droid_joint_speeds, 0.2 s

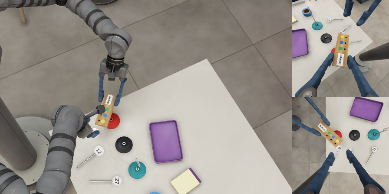R joints 106 39 -121 131 -125 63 42, 420 -93 161, 20 23 -95, 60 -79 -6, 43. L joints 49 34 -57 99 -124 95 -82, 483 41 114, -13 -55 -82, -96 27 -3, 47. Camera 554 -612 1649, 4 40 -92, 100 1 5

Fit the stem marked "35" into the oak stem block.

[-0.25, -0.30, 0.04, -0.01, -0.13, 0.33, 0.72, 0.73, -0.45, 0.32, 0.21, 0.82, -0.61, -0.16, 1.05, 0.70]
